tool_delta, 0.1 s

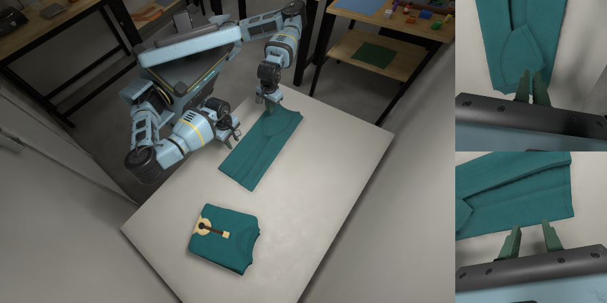R -82 786 500, 16 98 -8, -61 3 -79, 37. L 90 787 671, 4 100 -3, -69 5 72, 7. Base. Camera 1726, -12 86 50, 99 13 0

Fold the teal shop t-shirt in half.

R500502500500500500500 L502500500500500500501 B500481500
